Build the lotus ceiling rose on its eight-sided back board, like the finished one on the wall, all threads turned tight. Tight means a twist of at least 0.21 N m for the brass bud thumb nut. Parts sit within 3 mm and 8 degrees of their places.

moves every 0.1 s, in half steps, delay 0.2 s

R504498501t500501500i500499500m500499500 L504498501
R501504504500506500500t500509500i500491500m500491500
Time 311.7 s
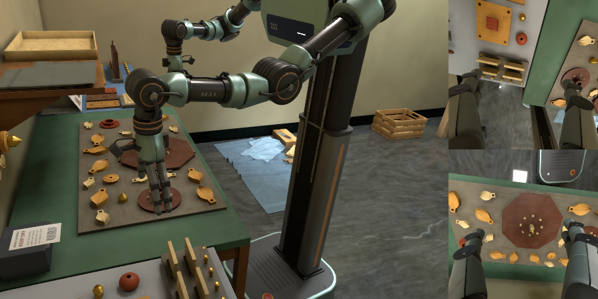C528 R453617583500600500550500413126t500425646i512574647m488574647e501563646 L464617412500600500450500587126t500575645i512426647m488426647e533562452

R497512508500514500500t500512500i500488500m500488500
R487526518502536500500t500511500i500489500m500489500
R475540533500564502500t500508499i500490499m500490499
R465556546500588502500t500506500i500489500m500489500
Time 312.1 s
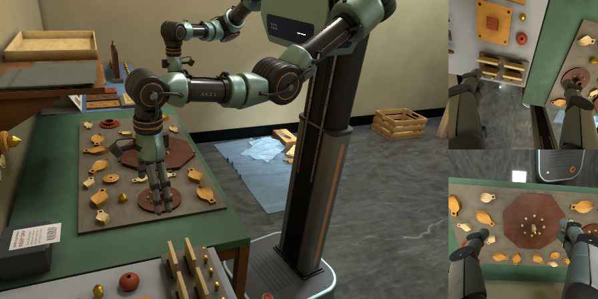C528 R452618584500600500546500411116t500433646i512565647m488565647e502564646 L464617412500600500450500587126t500575645i512426647m488426647e533562452

R460564553500600500500t500506500i500489500m500489500
R458570557500606500500t500506500i500488500m500488500
R458572557500606502500t500507500i500489500m500489500
R458576555500608502500t500508500i500489500m500489500
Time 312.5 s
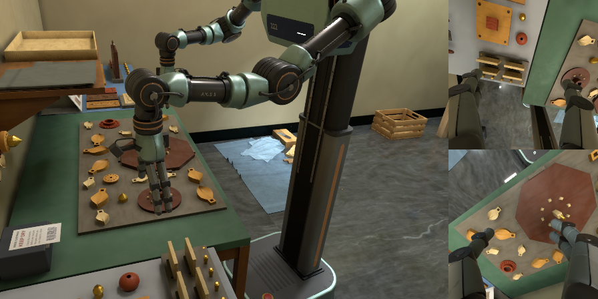C528 R444632595501600500477500403091t500443646i512551647m488551647e503564647 L464617412500600500450500587126t500575645i512426647m488426647e533562452

R458578555500610502500t500508500i500495500m500495500
R458574555502606502500t500509500i500496500m500496500
R456570554502608502500t500509500
R456562552502604502500t500500499i500497500m500497500
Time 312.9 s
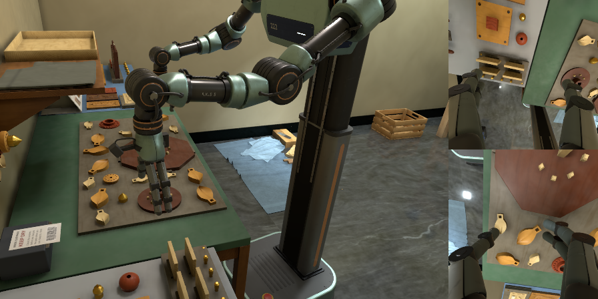C528 R434650607500600499413500450072t500452646i512541647m488541647e504570641 L464617412500600500450500587126t500575645i512426647m488426647e533562452

R461556551500600502500t500509499i500490499m500490499
R468548544500584502500t500502500i500498500m500498500
R478538529502556502500t500512499i500493499m500493499
R490526515502530502500t500499500i500505500m500505500
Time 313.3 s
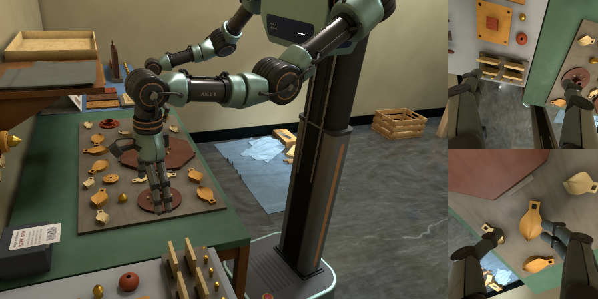C528 R424664618500600499403501524058t500459645i512535646m488535646e499576632 L464617412500600500450500587126t500575645i512426647m488426647e533562452

R499516504t500499500i500504500m500504500
R502508500500502500500
hold
Rt500499500
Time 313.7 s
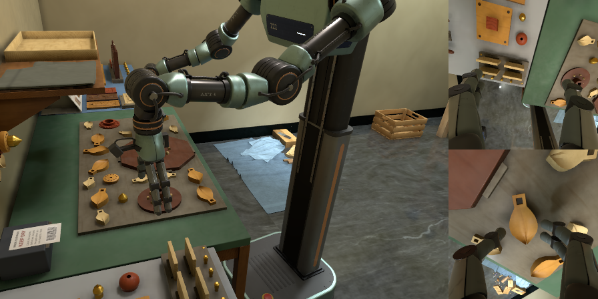C528 R422670621500600500409500543058t500462645i512537646m488537646e495577626 L464617412500600500450500587126t500575645i512426647m488426647e533562452

hold
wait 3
R504494499
hold
hold
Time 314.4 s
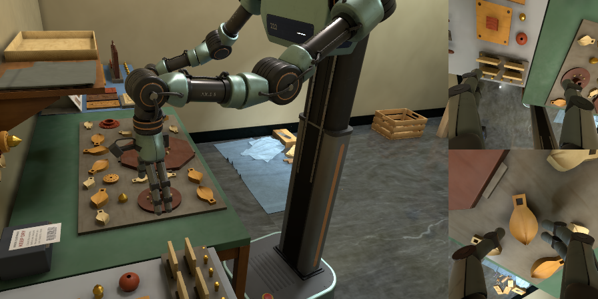C528 R422670621500600500409500542060t500461645i512538646m488538646e494578626 L464617412500600500450500587126t500575645i512426647m488426647e533562452

hold
R504498501
R504502501502502502500
R504508499
R504510499
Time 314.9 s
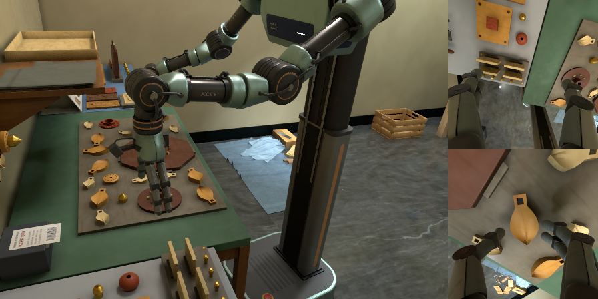C528 R422670621500600500410500543060t500461645i512538646m488538646e495577626 L464617412500600500450500587126t500575645i512426647m488426647e533562452

R502508498
R504508501
R504508501
R502506500
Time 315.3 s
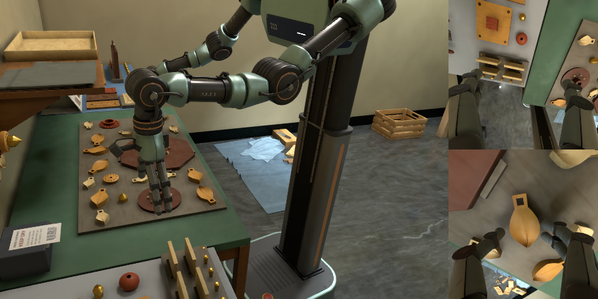C528 R423672621499600500410499543060t500461645i512538646m488538646e495578625 L464617412500600500450500587126t500575645i512426647m488426647e533562452

R502506498
R502504498
R502504498
R502502500
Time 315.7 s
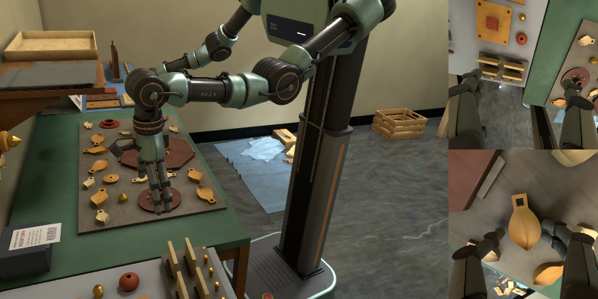C528 R423674621499600500410499543060t500461645i512538646m488538646e494579623 L464617412500600500450500587126t500575645i512426647m488426647e533562452

R504500501
R504500501
R502502500
R502502498
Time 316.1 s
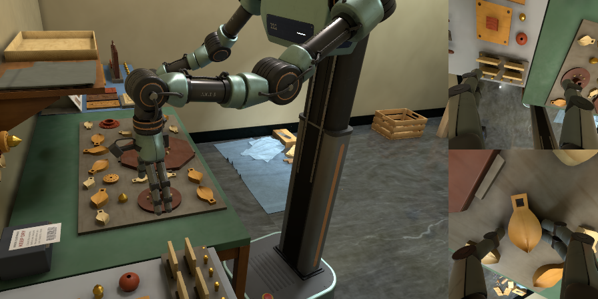C528 R423675621499600500410499543060t500461645i512538646m488538646e494579622 L464617412500600500450500587126t500575645i512426647m488426647e533562452

R502496498
Ri500501500m500501500
hold
hold
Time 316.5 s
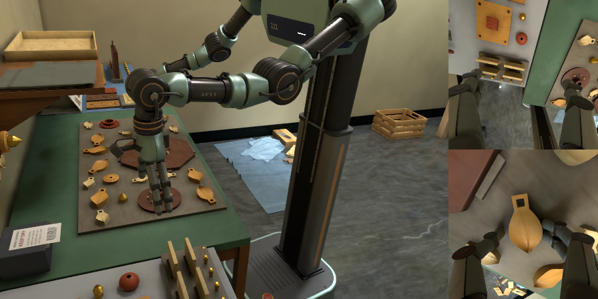C528 R423675621499600500410499543060t500461645i512538646m488538646e493579622 L464617412500600500450500587126t500575645i512426647m488426647e533562452

hold
R504498501
Rt500502500i500498500m500498500
Rt500511500i500489500m500489500
R502498500498500498500t500512500i500488500m500488500
Rt500503500i500498500m500498500
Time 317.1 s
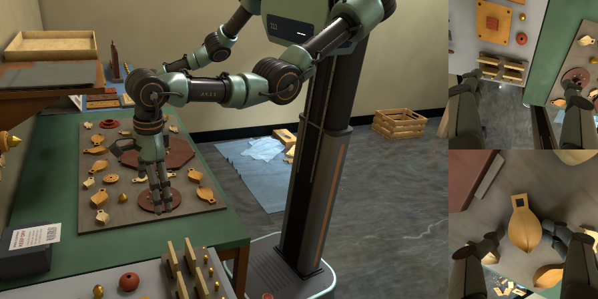C528 R423676621499600500410499543061t500461645i512538646m488538646e493579622 L464617412500600500450500587126t500575645i512426647m488426647e533562452

R502498498t500508498i500494499m500494499
R504496499t500515496i500489498m500490498
R504492499t500518495i500487497m500487497
R505482495t500518496i500485497m500486497
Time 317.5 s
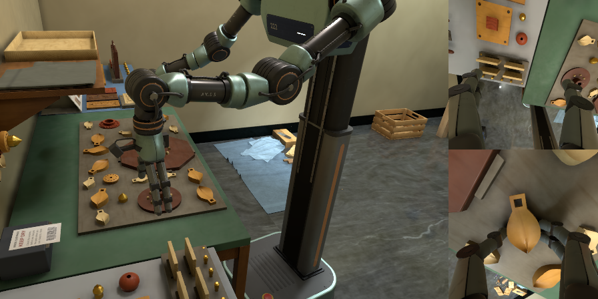C528 R422675621500600500410500543049t500466645i512533646m488532646e493579622 L464617412500600500450500587126t500575645i512426647m488426647e533562452

R504472486500498500500i500485497m500486497
R510470459500490500500
R515468423500480500500
R521474396500458500500
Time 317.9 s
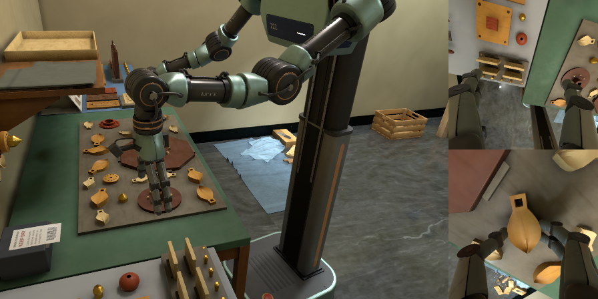C528 R423672619501600500409501542046t500468645i512532646m488531646e494579624 L464617412500600500450500587126t500575645i512426647m488426647e533562452

R523478382500436502500
R521484392500426500500
R516490413500428500500
R510496445500450500500
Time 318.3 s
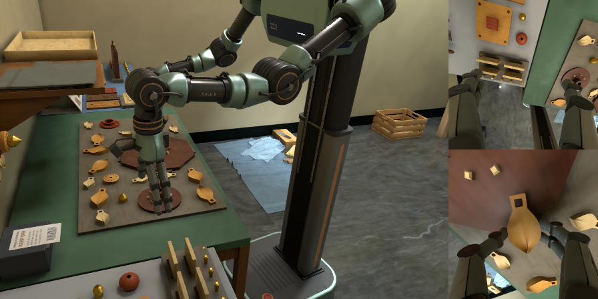C528 R427667597500600500400500507046t500468645i512532646m488531646e500583620 L464617412500600500450500587126t500575645i512426647m488426647e533562452

R505500477498476500500
R503502494498492500500
hold
R502500500
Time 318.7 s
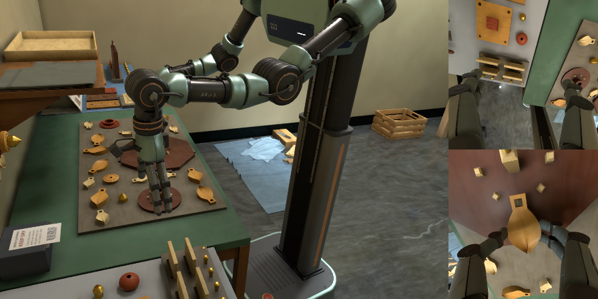C528 R429667587500600500403500475046t500468645i512532646m488531646e501587613 L464617412500600500450500587126t500575645i512426647m488426647e533562452

hold
hold
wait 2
R502500500
R502504502502500502500
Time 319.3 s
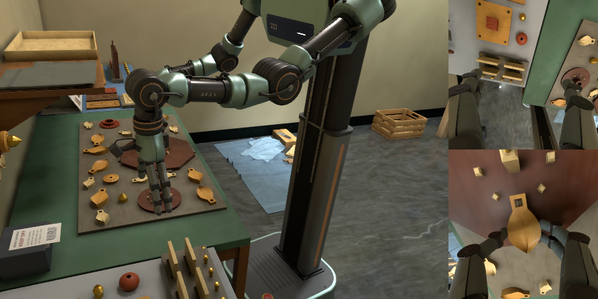C528 R429667587500600499403500475046t500468645i512532646m488531646e501587613 L464617412500600500450500587126t500575645i512426647m488426647e533562452

R500506502
R502508500
R502508500
R502508500
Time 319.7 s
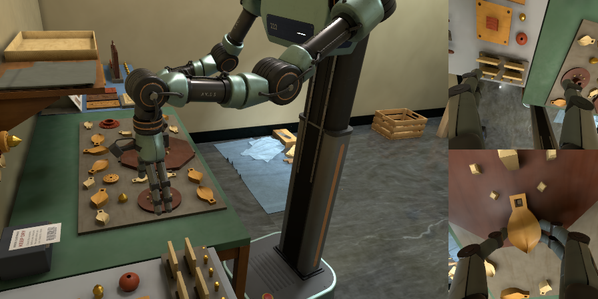C528 R428668587499600500403499475046t500468645i512532646m488531646e501587612 L464617412500600500450500587126t500575645i512426647m488426647e533562452

R502508500
R502508500
R502506500
hold
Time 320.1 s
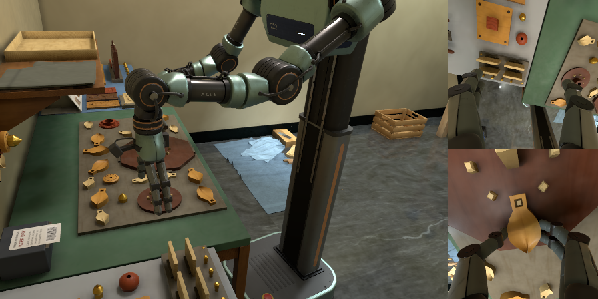C528 R428671587500600500403500475046t500468645i512532646m488531646e501588611 L464617412500600500450500587126t500575645i512426647m488426647e533562452

hold
hold
R502500500500500498500t500512497i500490498m500490498
Rt500504500i500497500m500497500
Rt500499500i500501500m500501500
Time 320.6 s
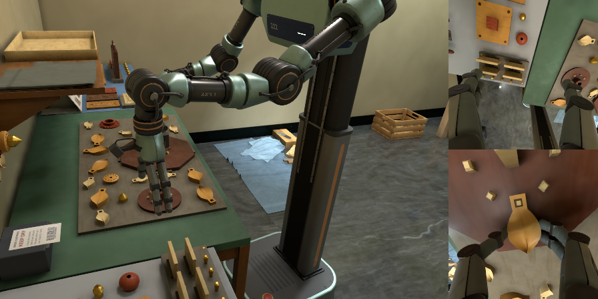C528 R428672587499600500403499475046t500468645i512532646m488531646e501588610 L464617412500600500450500587126t500575645i512426647m488426647e533562452

R502500500t500498500i500503500m500503500
R502494500t500497500i500504500m500504500
R504486501t500496500i500505500m500505500
R504470501t500496500
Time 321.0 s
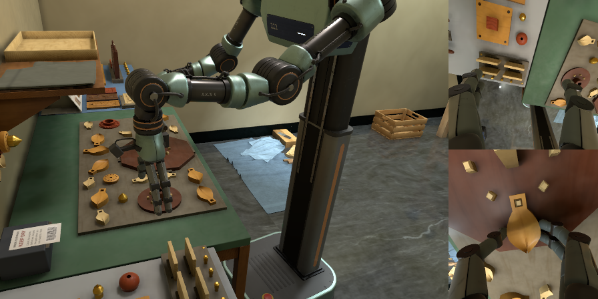C528 R428671587500600500403500475049t500466646i512533646m488532646e500588610 L464617412500600500450500587126t500575645i512426647m488426647e533562452

R505456497i500502500
R510448483500494500500
R519446464500480500500
R530444444500450500500
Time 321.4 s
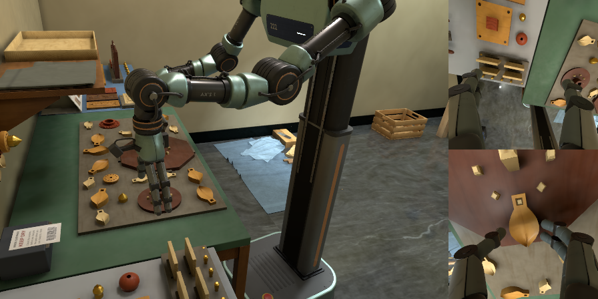C528 R428666587500600500403500475058t500462646i512537646m488537646e501587613 L464617412500600500450500587126t500575645i512426647m488426647e533562452

R536446428500420500500
R536452430500400498500
R531458440500390498500
R525468451500390500500
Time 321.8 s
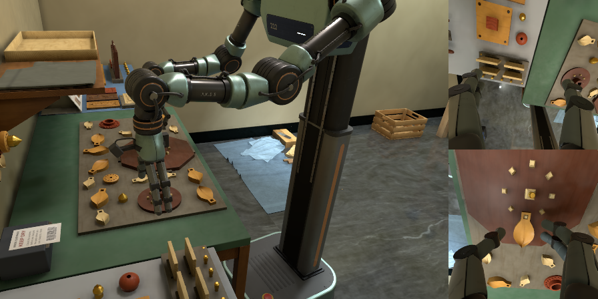C528 R433656578500600500413500450059t500461646i512537646m488537646e505589611 L464617412500600500450500587126t500575645i512426647m488426647e533562452

R522478461500398500500
R516488472500422498500
R510494483500450498500
R507498493500476500500
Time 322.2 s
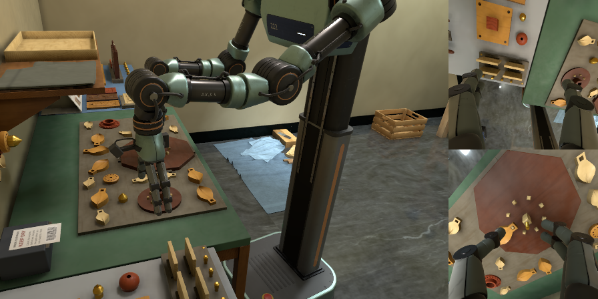C528 R439648564500600500483500401059t500461646i512537646m488537646e509592604 L464617412500600500450500587126t500575645i512426647m488426647e533562452

hold
hold
R502498502500500500500
hold
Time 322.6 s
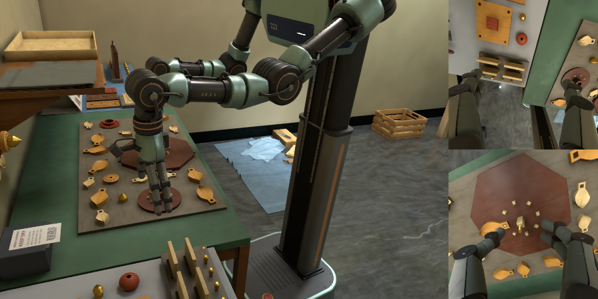C528 R440647562500600500506500400059t500461646i512537646m488537646e510593602 L464617412500600500450500587126t500575645i512426647m488426647e533562452

hold
hold
hold
R502500500
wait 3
R502498500
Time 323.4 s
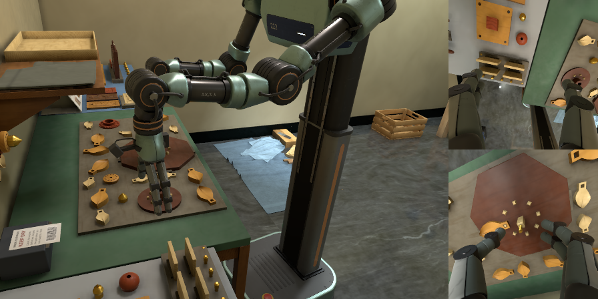C528 R440647562500600500507500400059t500461646i512537646m488537646e509593602 L464617412500600500450500587126t500575645i512426647m488426647e533562452

B501499502
B502499504
B503498505
B503497506
B504496509
B505496511
